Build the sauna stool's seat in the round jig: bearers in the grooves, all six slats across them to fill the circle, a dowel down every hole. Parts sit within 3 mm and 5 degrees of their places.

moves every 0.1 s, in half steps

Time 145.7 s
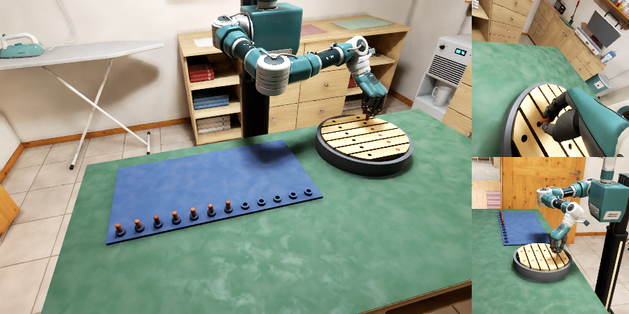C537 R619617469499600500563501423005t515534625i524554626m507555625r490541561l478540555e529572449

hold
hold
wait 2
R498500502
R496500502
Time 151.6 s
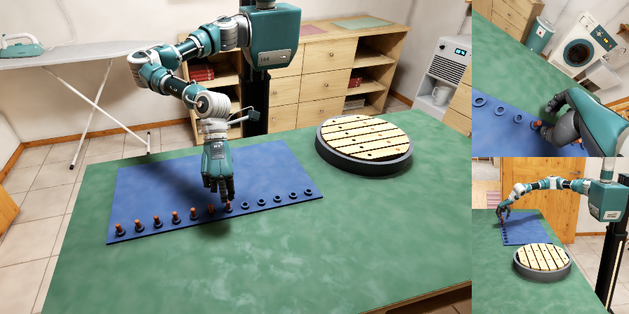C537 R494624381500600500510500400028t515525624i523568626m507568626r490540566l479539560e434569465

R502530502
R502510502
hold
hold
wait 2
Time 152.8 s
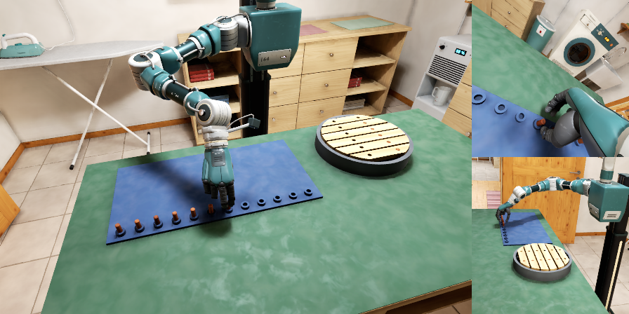C537 R494629381500600500510500400028t515525624i523568626m507568626r490540566l479539560e434570465

R502510502502500500500t500504500i500494499m500494499
R504518502
R504526504t500504500i500494500m500494500
R502522504t500504500i500496500m500495500
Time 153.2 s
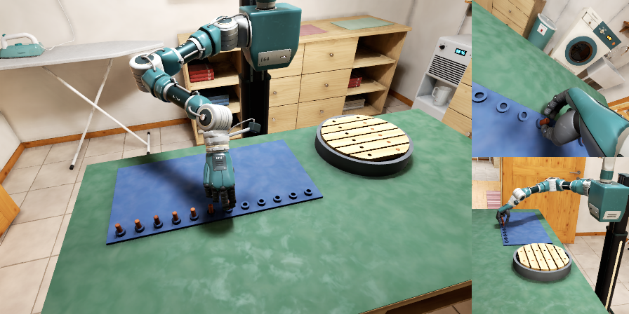C537 R495632381500600501510501400018t515529624i524563625m507562625r490540566l479539560e435571465

R500514504i500496500m500495500
Rt500504500i500495500m500495500e502498498
Rt500504500i500496500m500495500
Rt500504500i500495500m500495500
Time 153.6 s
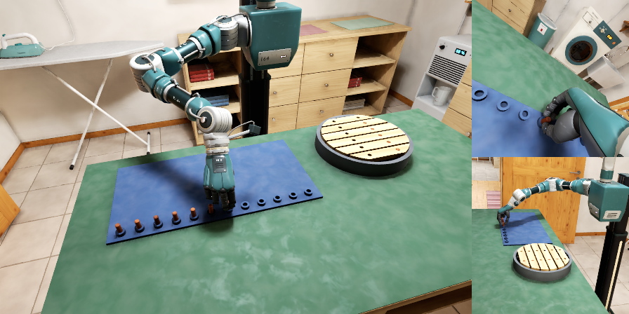C537 R495634381500600501510501400007t516534624i524557625m507556625r490540566l479539560e435571465

Rt499504500i500495500m500495500
Rt499499500i500495500m499500500
Rt500504499i500499499m499498499
R502484502t501506498r500500498l500500498
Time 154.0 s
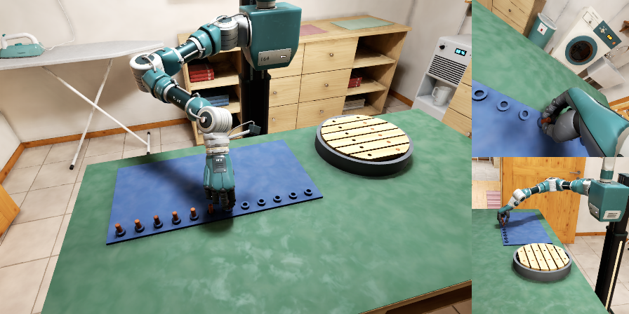C537 R495634381500600501510501400005t515534625i524554625m506554626r490540566l479539560e435571465

R502458502t501507498i499500499m500496499r500500497
R512428509i499498500l501500497
R525414523500498500500i499497499r500500497
R548422541500494500500l500501498e500474496
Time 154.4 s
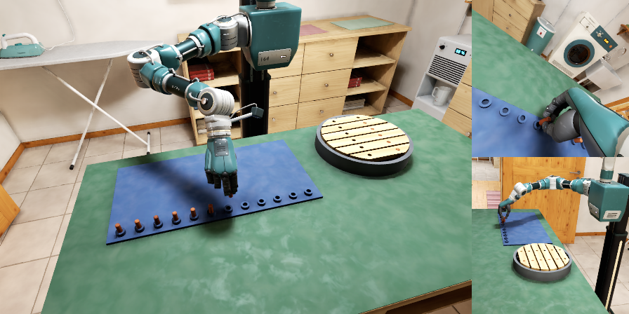C537 R498620384500600500510501401004t516535624i524555625m506554626r490540562l479539556e434568465

R571446558500490500500e504478492
R586472569500488500500t500505499r500501499
R594490577502486500500
R596496578502486500500
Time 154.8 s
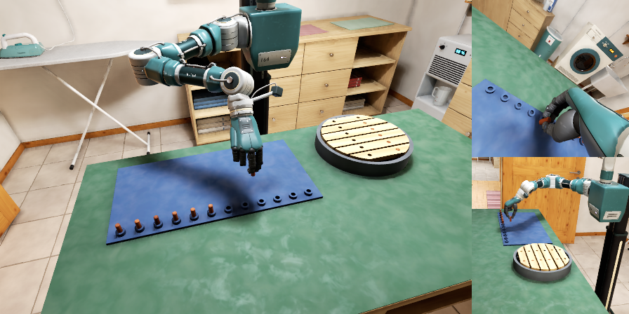C537 R512615395500600500518500402004t516535624i524555625m506553626r490541561l478540555e436566462

R598500580500486500500
R596500580500486500500
R596500580500486500500e546502467
R596500578500486500500
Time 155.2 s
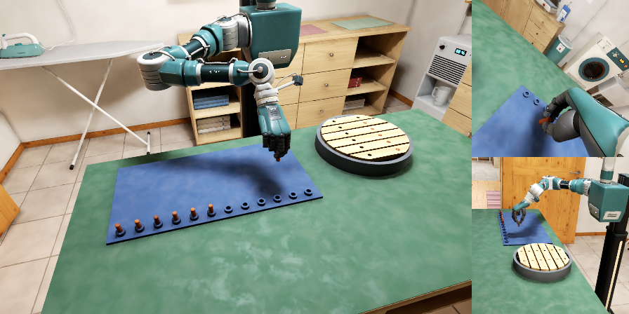C537 R534615413500600500528500404004t516535624i524555625m506554626r490541561l478540555e444567456

R596500578500486500500
R596500580502486500500
R596498580502488500500
R596500580500488500500e588504463
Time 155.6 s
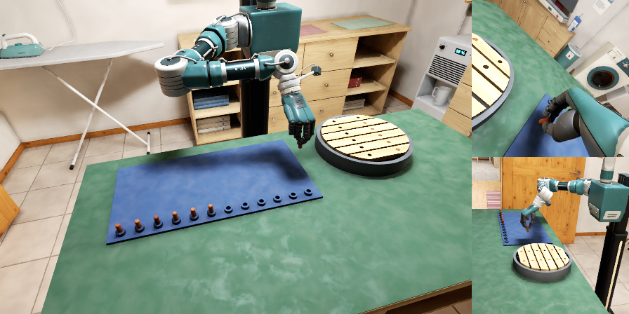C537 R553615428500600501537501407004t516535624i524555625m506554626r490541561l478540555e458569448

R596502580500486500500
R596500580500486500500
R596498580500486500500
R596500580500486500500
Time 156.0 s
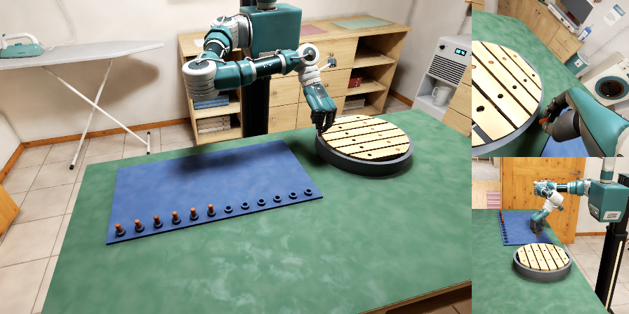C537 R572615444500600500546500411004t516535624i524555625m506553626r490541561l478540555e478570442

R596500580500486500500e609502490
R596500580500486500500e612500498
R594498577500488500500e614500507
R594500579500488500500e609504512
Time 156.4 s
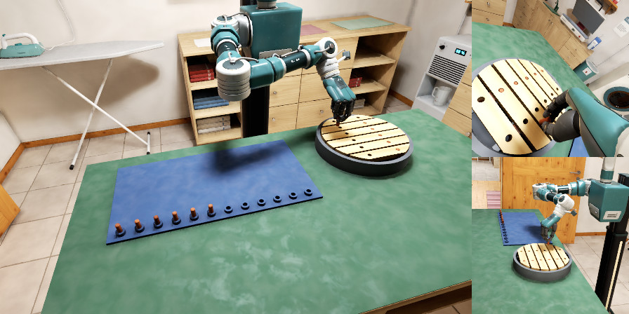C537 R591615459499600501553501415004t516535624i524555625m506553626r490541561l478540555e501571441

R594500579500486500500e609504520
R596500580500486498500e609500528
R596500580500486498500
R582504569500488498500
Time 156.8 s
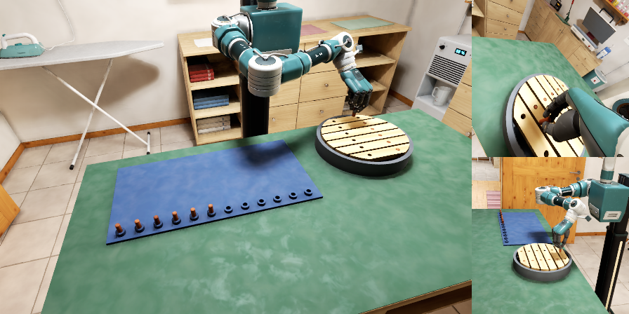C537 R608615473500600500560501420004t516535624i524555625m506553626r490541561l478540555e523571447

R559514549500492500500
R532516528500496500500
hold
hold
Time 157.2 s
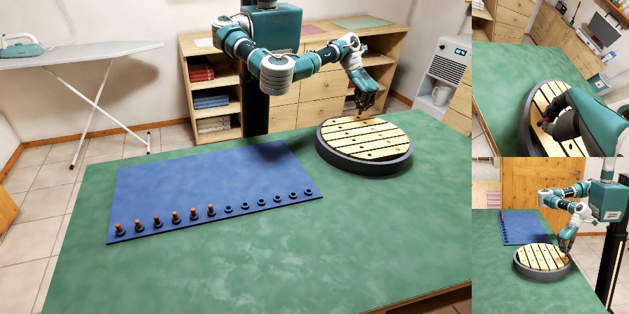C537 R617617480499600500564501423004t516535624i524555625m506553626r490541561l478540555e532573451

R498500500
hold
R500502502
R498506502
R494512502
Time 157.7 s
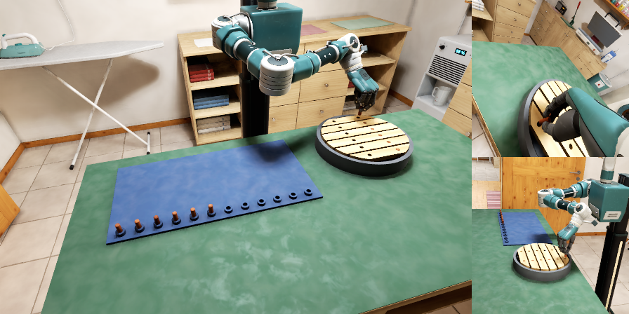C537 R616618480500600501564501423004t516535624i524555625m506553626r490541561l478540555e532573451

R494512500t499505499i500498500m500497498
R498510500
R500510502
R500512502498500500500
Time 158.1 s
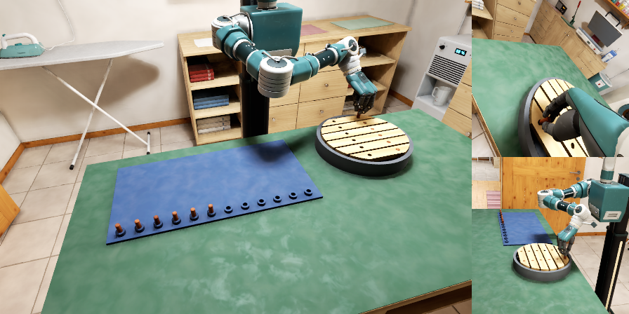C537 R616620480500600501563501423004t515535625i524555626m506554626r490541561l478540555e531574451

R502514504496500502500
R502516504494500506500
R502520504494500506500
R502520504494500504500e508518508
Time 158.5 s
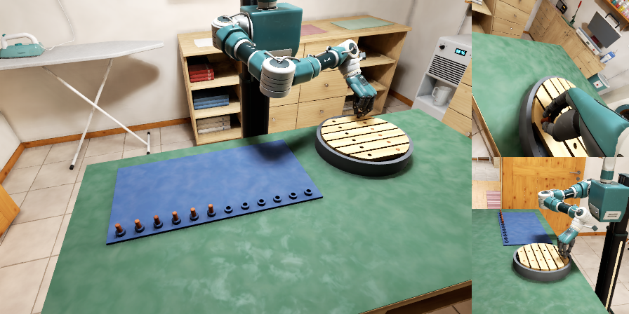C537 R616623480497600498563500423004t515535625i524555626m506554625r490541561l478540555e533575452

R500516504
hold
hold
Rt500504499m500497499e496510500
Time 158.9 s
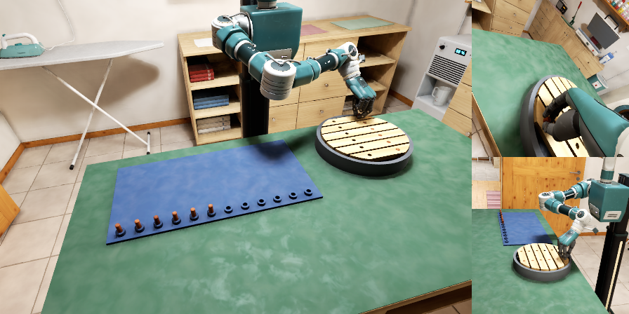C537 R616625480497600496563499423004t515535625i524555626m506554625r490541561l478540555e534577453

R500506502t500501500i500499500m500499500
Rt500499500i500501500m500501500e496516502
R498504502t500498500i500502500
R498502502t500497500i500503500m500502499
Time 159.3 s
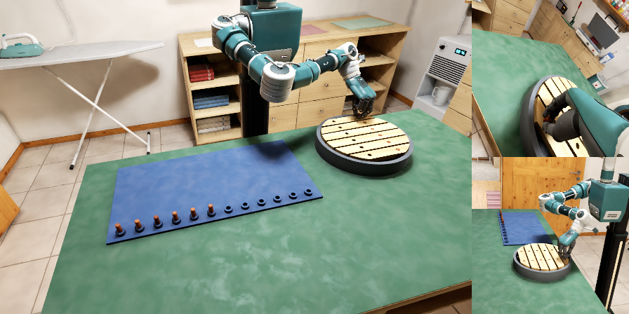C537 R616625480497600496564499423006t515535624i524556626m506555626r490541561l478540555e534579453

R498496500t500496500i500503500m500502499
R496472498t500493500i500508500m500508500r500500501l500500501
R486448491500502500500t500489500i500513500m500512500r500500502l500500502
R458450472500506500500t500494500i500510500l501499503
